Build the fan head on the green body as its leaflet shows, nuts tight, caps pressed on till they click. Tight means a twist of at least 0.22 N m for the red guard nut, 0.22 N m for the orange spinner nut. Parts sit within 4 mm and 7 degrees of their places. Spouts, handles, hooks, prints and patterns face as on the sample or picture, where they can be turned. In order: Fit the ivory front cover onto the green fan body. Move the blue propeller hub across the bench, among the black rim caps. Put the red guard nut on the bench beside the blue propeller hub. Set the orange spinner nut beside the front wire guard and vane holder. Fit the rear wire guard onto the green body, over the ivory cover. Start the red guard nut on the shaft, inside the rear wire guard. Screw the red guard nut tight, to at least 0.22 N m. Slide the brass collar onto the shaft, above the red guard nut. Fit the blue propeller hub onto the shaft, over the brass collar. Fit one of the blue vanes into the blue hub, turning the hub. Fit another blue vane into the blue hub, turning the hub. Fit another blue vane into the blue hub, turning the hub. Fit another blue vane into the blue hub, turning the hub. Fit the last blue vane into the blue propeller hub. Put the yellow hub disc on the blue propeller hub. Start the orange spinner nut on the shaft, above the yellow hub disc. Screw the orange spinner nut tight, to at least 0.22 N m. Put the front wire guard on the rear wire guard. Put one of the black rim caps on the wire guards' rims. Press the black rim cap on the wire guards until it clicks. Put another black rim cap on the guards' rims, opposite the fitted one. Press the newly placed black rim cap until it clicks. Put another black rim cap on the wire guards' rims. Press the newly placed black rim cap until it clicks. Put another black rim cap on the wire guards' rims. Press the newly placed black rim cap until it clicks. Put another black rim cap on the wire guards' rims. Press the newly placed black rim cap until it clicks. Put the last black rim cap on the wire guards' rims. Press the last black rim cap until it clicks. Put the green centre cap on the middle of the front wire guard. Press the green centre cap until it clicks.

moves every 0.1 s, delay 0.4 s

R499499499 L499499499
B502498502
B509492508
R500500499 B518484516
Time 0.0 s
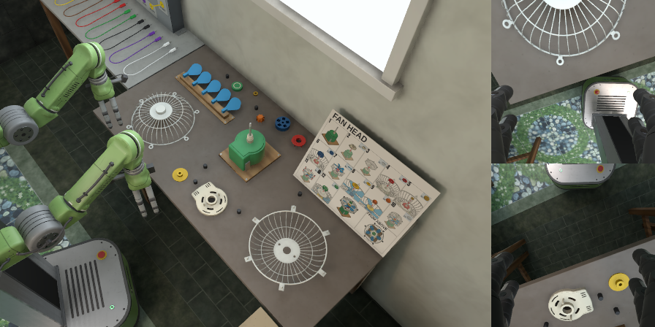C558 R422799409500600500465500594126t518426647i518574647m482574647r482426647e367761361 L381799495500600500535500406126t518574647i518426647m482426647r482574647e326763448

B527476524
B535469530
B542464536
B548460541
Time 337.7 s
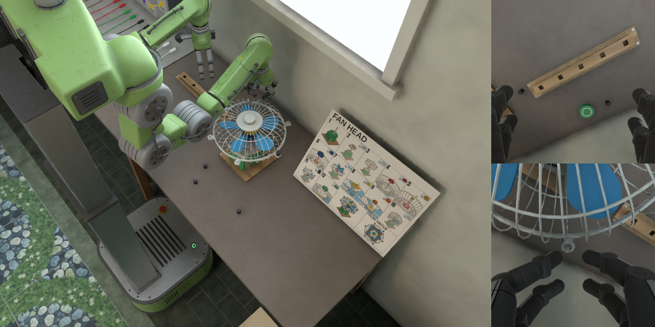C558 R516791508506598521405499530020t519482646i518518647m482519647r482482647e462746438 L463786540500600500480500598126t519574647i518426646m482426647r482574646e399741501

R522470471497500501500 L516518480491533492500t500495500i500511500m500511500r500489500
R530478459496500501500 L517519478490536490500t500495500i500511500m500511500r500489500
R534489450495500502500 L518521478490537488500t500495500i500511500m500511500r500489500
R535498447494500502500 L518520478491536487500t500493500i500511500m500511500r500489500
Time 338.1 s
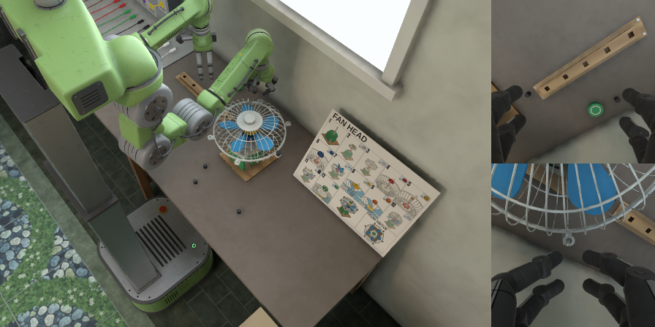C558 R517783506506598521405499530020t519482646i518518647m482519647r482482647e464742438 L466789537502600494499506600105t519560647i518439647m482439647r482561647e400743502

R534504445494500501500 L517522477492535485500t500492500i500512500m500511500r500488500
R532508445494500501500 L517524477493534484500t500492500i500512500m500512500r500488500
R530512445494500501500 L517528476494531484500t500492500i500512500m500512500r500488500
R529514446494500501500e515493488 L517532474495528484500t500491500i500512500m500512500r500488500
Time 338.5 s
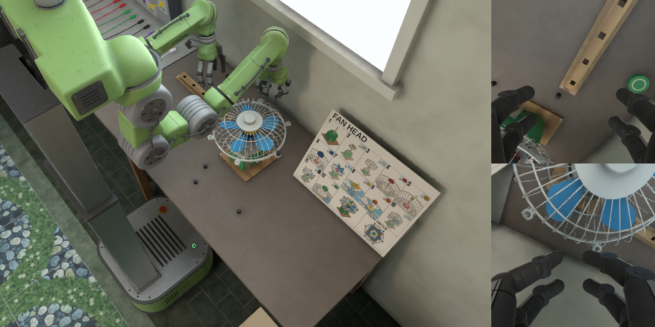C558 R529775489504599516405499530020t519482646i518518647m482519647r482482647e469737434 L474797528509597477549516586084t519553647i518453647m482453647r482547647e403749503

R527515448494500501500 L515536474496521487500t500491500i500512500m500512500r500488500
R525514451494500501500 L513537476498513491500t500488500i500506500m500506500r500494500
R520512460495500500500 L509531481499506495500t500488500i500506500m500506500r500494500
R513509472497500500500 L505523487500502497500t500487500m500504500
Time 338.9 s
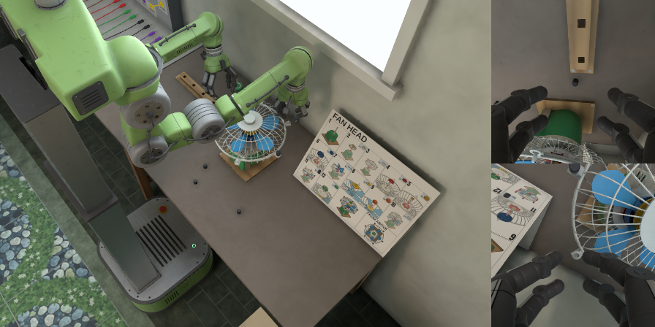C558 R543780467502600508405499530020t519482646i518518647m482519647r482482647e474735428 L481808517514591462585509552059t518543647i518467647m482467647r482533647e405755504

R506505485 L501512494t500497498i500507498m500507498r500493498
R501501494 L499504498t500499500i500501500m500502500r500499500
Lt500497499i500502499m500503499r500498499
L498500500500500500500t500490498i500510497m500510497r500490497
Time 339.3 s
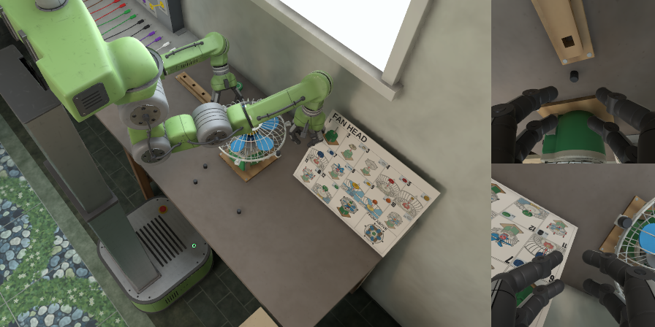C558 R552785448500600501405499530020t519482646i518518647m482519647r482482647e479734424 L487822508516588456593501536035t518528647i518477647m482476647r482523647e407760502

Lt500484495i500519492m500519492r500481492
Lt500500501i500496501m500496501r500504501
hold
R498499501
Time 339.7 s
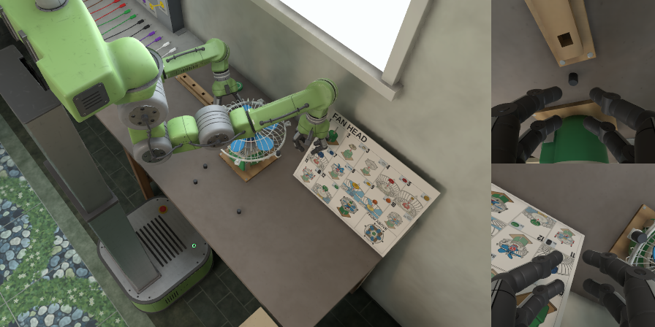C558 R553786445500600501405500530020t519482646i518518647m482519647r482482647e480734424 L487824507517588456593500536026t518523646i518481646m482481646r482519646e407760502

Lt500503501
hold
hold
L500507495
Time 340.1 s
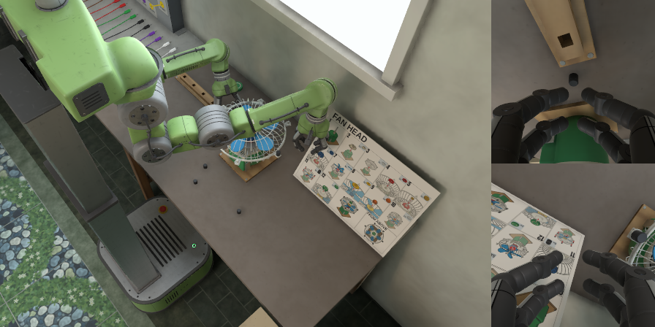C558 R554786445500600501405500530020t519482646i518518647m482519647r482482647e480734424 L487824507517588456593500536022t518519646i518482646m482482646r482518646e407760502

L502516491
L503521489
L503520490
L502517491
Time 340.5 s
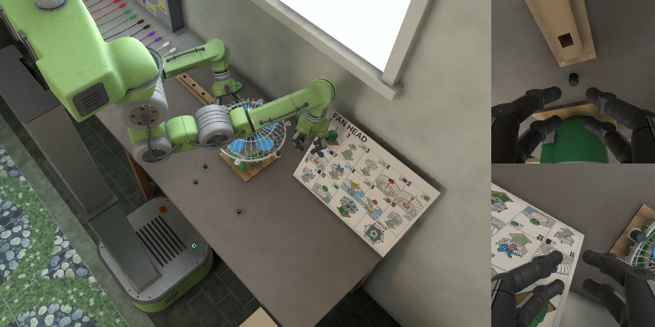C558 R553786446500600501405500530020t519482646i518518647m482519647r482482647e480734424 L487824507517588456593500536026t518521647i518479646m482479646r482521646e407760502

L501512493
L501505497500500499500
L499502499
hold
